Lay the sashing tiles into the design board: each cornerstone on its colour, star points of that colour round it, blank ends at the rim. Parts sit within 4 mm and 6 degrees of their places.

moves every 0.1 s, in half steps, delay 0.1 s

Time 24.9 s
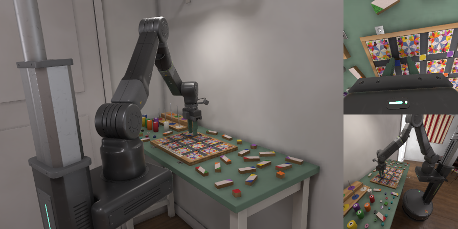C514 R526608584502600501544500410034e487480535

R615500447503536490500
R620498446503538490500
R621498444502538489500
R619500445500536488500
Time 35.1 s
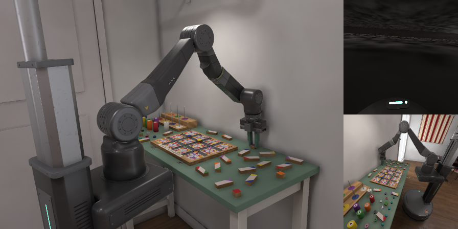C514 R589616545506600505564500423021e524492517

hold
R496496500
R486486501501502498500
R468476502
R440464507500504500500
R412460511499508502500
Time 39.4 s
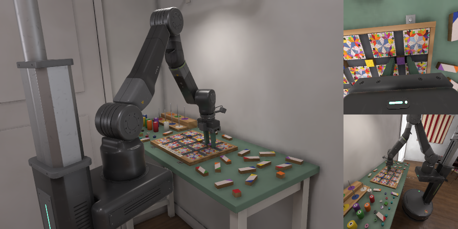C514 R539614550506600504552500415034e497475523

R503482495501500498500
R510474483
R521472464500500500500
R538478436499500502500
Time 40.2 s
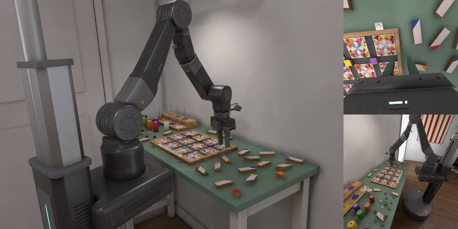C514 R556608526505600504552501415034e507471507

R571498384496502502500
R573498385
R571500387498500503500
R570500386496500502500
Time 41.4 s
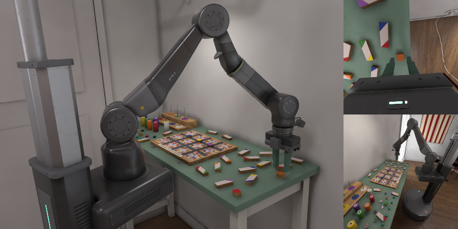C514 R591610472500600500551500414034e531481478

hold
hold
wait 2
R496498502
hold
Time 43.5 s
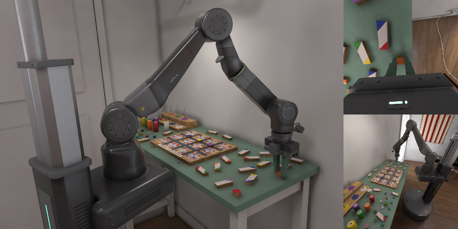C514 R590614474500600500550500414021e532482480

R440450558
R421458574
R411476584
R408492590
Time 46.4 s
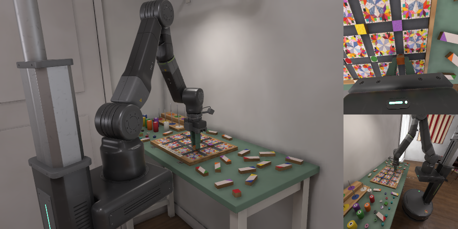C514 R521610538500600500552500415021e488467518

R498504499
R497508498
R497510498
R498512499
R498510499
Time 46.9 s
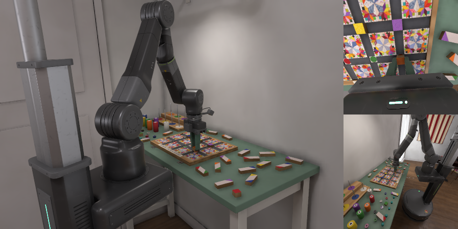C514 R521612538500600500552500415021e489469520

R499508497
R499504497
hold
hold
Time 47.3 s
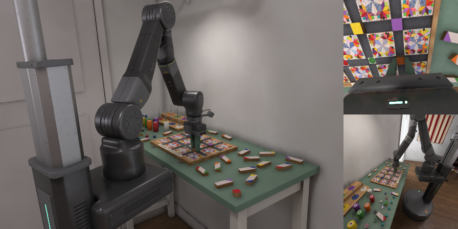C514 R521614538500600500552500415021e490470520

R498500499500500500513
hold
hold
hold
hold
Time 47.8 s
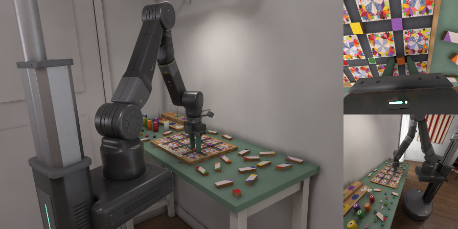C514 R521614538500600500552500415034e490470521

hold
R499492497
R501480494
R504472481500502500500
R506472462500504500500
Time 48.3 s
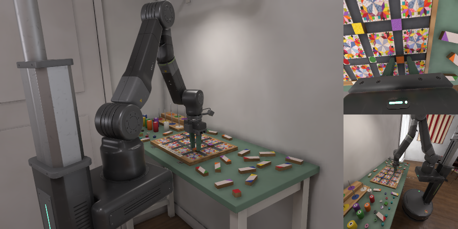C514 R521611537500600500552500415034e489467517

R514480436500506500500
R521490413500508500500
R526496397500510500500
R525498387500512500500
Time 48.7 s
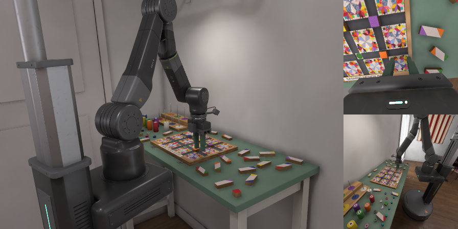C514 R526608520499600500547500412034e493464507

R527498384500512500500
R528500382498512499500
R528500382498512499500
R527500384498510499500
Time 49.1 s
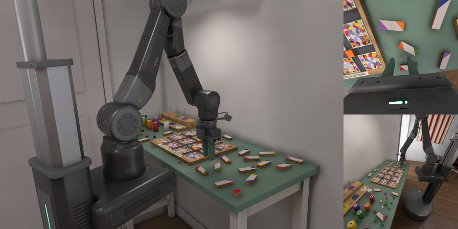C514 R532608495499600500539501408034e501462494

R527498384498510499500
R528498382498512499500
R528500382498512499500
R529502385498512499500
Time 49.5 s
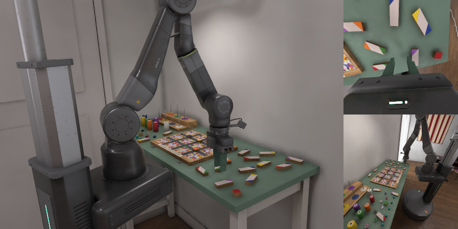C514 R539608469499600501531501405034e508462478

R526504392498510499500
R522508404498508499500
R518510427498508499500
R511508453
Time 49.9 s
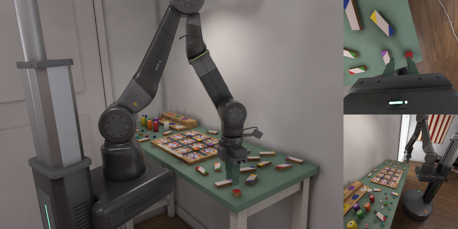C514 R544610449500600501524501403034e514465465

R505504475
hold
hold
hold
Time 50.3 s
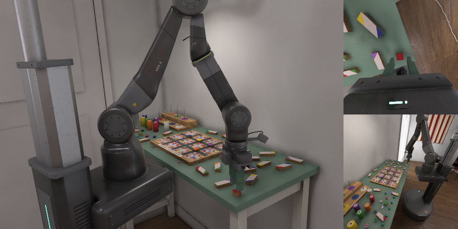C514 R545610446500600500523500403034e515465463

hold
hold
R500500504
hold
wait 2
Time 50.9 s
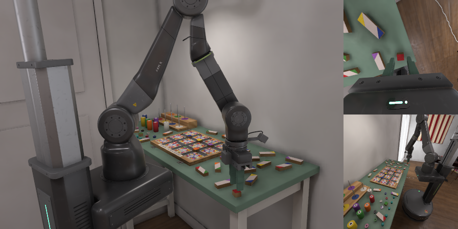C514 R545610446500600500523500403034e515466463

R497518501
R497536501
R498530499
R498510499500502500466
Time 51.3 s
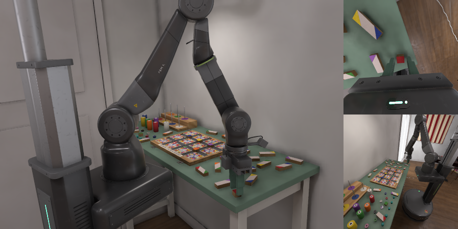C514 R545616446500600500523500403034e520469463

R497500501
hold
R499500502
hold
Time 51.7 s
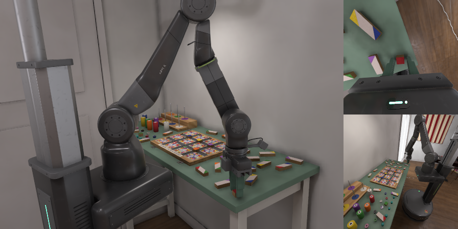C514 R545616446500600500523500403021e520469463

hold
R498498503
R495488513500498500500
R488476528
R479464555500496500500
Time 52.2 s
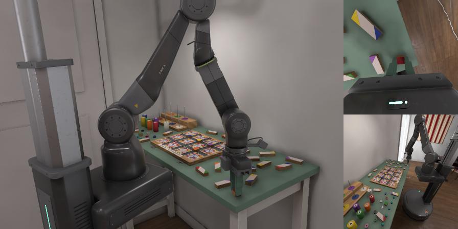C514 R544613449500600500523500403021e518467465

R470460582500494500500
R461472605500492500500
R457488621500492500500
R455498627502492501500
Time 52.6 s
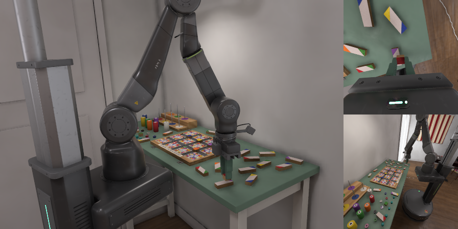C514 R538608467500600499528499404021e507462480

R456500630502490501500
R453500630502490501500
R453500630502490501500
R454500629503492499500
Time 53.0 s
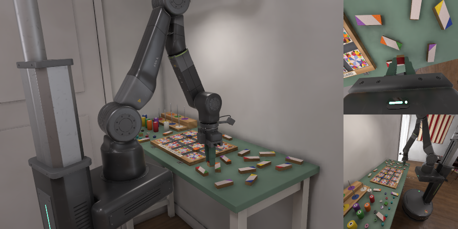C514 R528608495500600499534499406021e497461497

R456500630503492499500
R456500630502490501500
R454500629502490501500
R454500629502492501500
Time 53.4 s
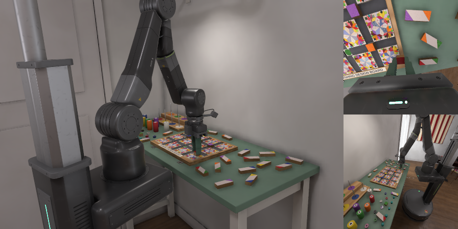C514 R518608522500600499541499409021e486463511

R456500630502492501500
R456500630502490501500
R456500630502490501500
R457502623502492501500
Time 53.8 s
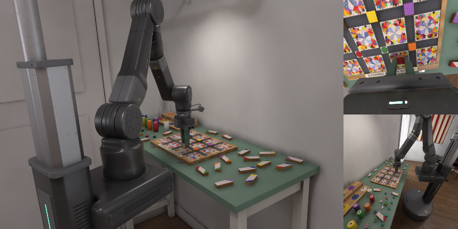C514 R507608550500600499547499412021e476467523

R461504614502492501500
R468508593502494501500
R477510567502496501500
R488510537
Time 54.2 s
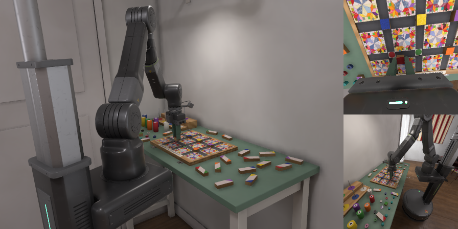C514 R499609572500600499551499414021e471473533

R496506514
R501502503
hold
R499498497
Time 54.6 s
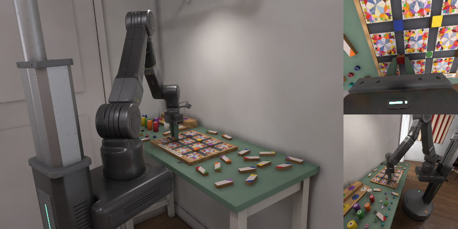C514 R498611576500600500552500414021e471474534

R499498497500498500500
hold
R501498498500500500500
hold
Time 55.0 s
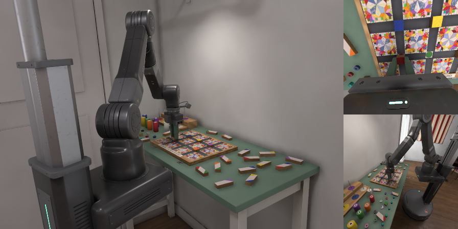C514 R498610576500600500552500415021e471474534

hold
R499498495
R500498493
hold
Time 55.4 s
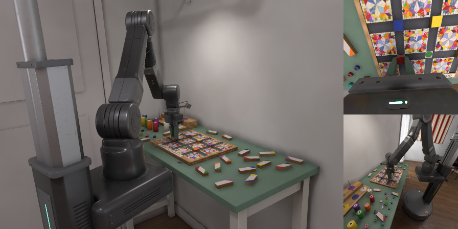C514 R498610576500600500552500415021e471474534

hold
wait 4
R499504497
R499508497
R499510497
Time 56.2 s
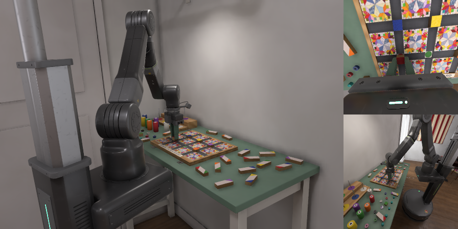C514 R498611575500600500552500415021e471474534

R498510499
R498510499
R499508497
hold
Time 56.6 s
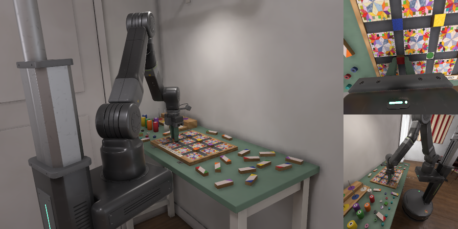C514 R498613576500600500552500415021e471475536

hold
hold
R501500498500500500513
hold
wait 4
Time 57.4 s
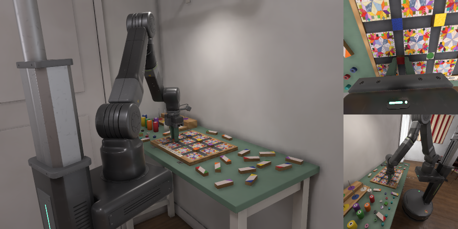C514 R498614575500600500552500415021e471476536

hold
hold
R498492499
R495480501500496500500
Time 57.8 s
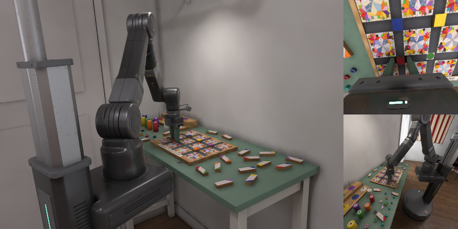C514 R498614576500600500552500415034e471475536

R484466511500488500500
R469452526500474500500
R448454546500456500500
R425468565500438500500
